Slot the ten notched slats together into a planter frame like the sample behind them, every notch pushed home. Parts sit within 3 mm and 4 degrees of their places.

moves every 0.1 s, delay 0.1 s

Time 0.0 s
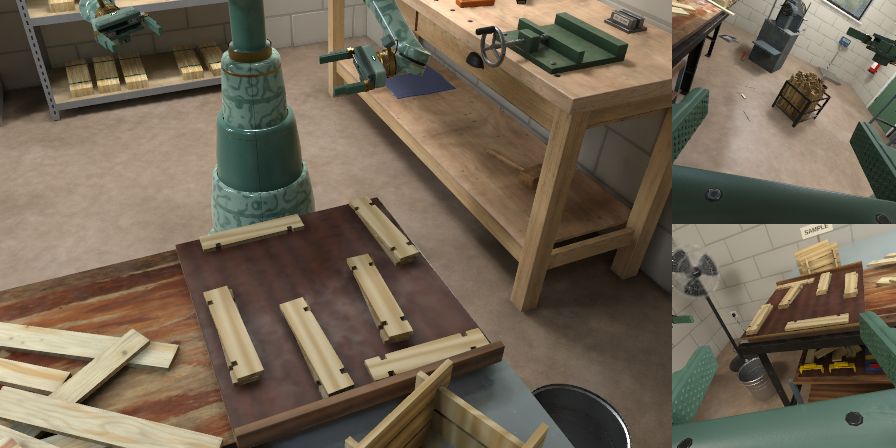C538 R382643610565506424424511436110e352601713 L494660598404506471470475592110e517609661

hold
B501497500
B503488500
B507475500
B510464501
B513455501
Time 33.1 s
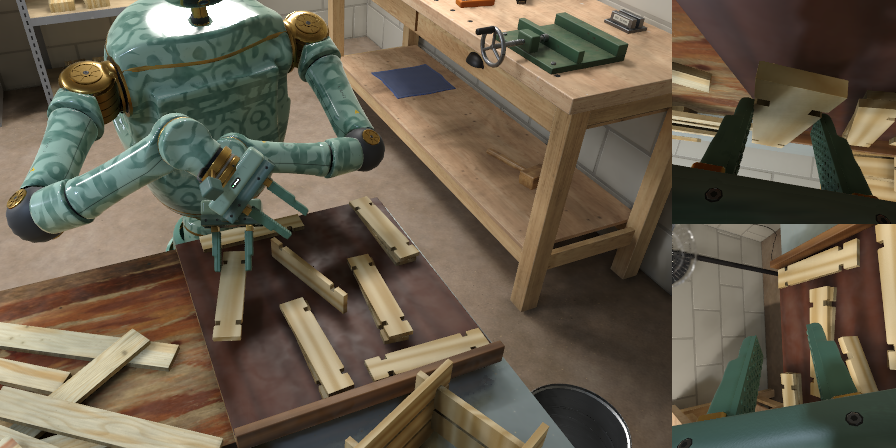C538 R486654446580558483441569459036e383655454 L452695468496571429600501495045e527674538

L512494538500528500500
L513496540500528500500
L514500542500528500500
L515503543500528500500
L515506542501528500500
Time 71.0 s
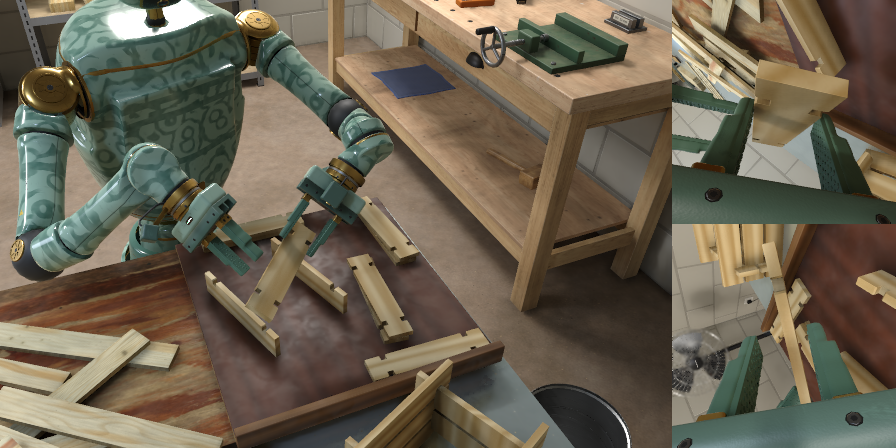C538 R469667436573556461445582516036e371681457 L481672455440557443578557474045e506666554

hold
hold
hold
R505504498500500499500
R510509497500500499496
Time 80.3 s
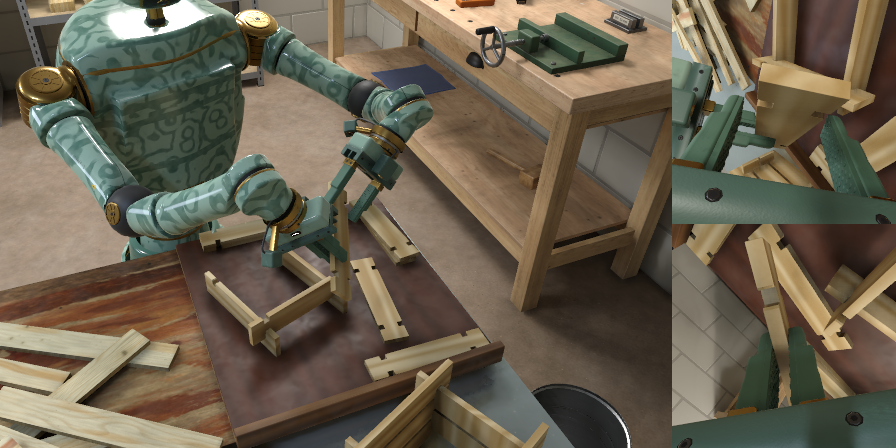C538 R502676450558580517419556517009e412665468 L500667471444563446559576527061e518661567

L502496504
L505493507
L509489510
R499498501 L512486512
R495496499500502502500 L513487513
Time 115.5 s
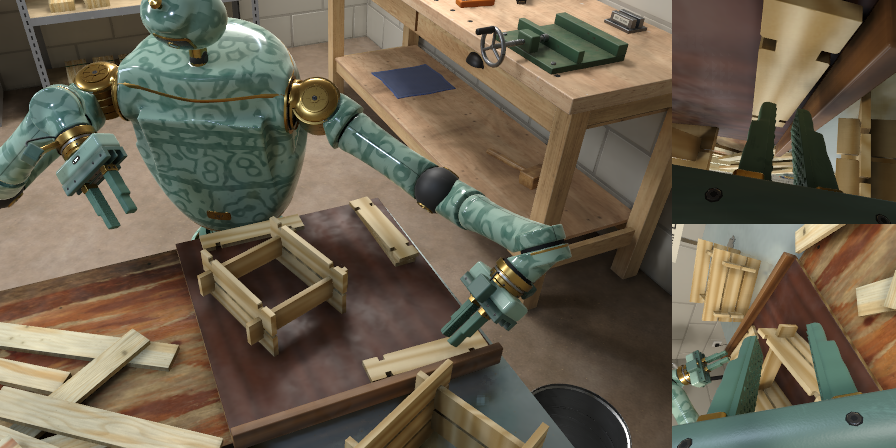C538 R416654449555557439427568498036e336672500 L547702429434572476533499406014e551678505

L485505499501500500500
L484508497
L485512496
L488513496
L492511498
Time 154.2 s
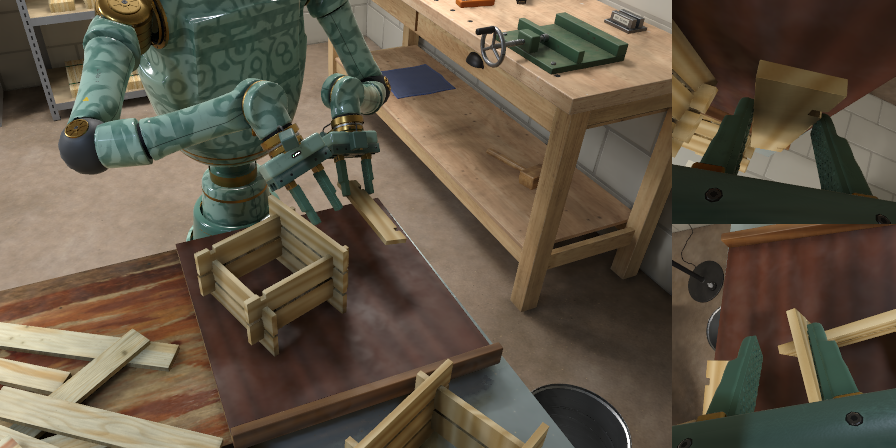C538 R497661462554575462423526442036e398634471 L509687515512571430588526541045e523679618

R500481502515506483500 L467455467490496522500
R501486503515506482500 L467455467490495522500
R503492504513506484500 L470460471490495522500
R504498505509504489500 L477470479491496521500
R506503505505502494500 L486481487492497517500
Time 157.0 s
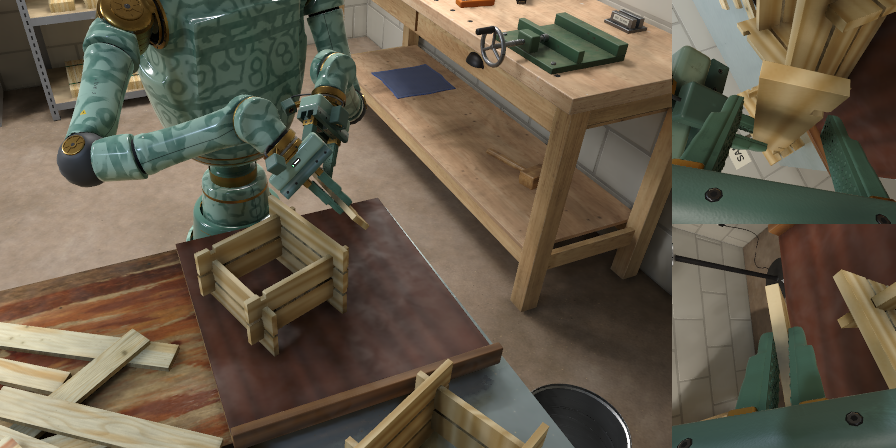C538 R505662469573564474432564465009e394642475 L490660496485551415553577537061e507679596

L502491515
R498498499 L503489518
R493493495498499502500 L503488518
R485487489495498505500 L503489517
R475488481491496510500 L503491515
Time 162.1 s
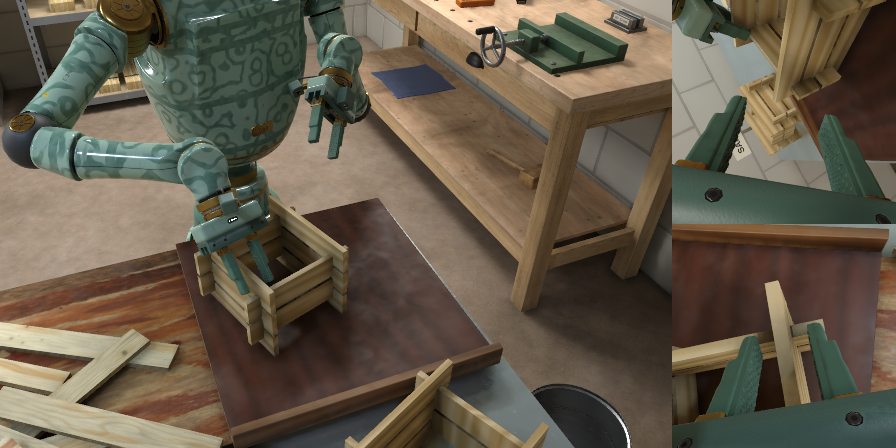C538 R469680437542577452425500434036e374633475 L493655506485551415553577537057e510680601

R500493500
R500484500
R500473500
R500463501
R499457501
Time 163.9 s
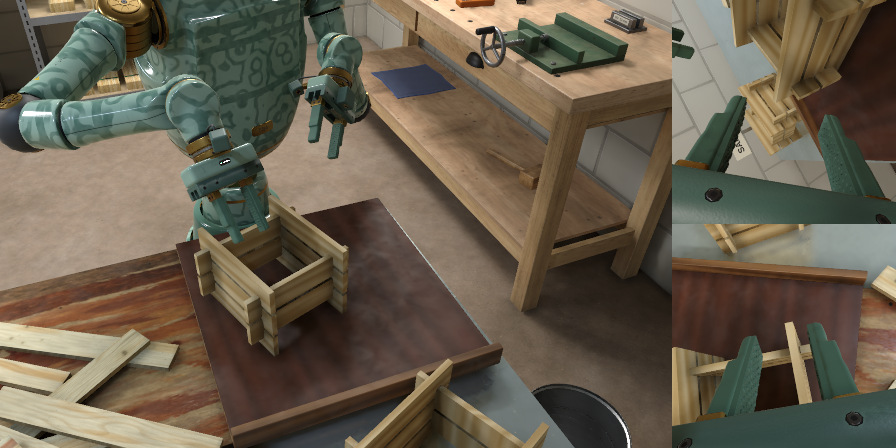C538 R469652437542577452425500434036e375624472 L493655506485551415553577537057e510680601

done
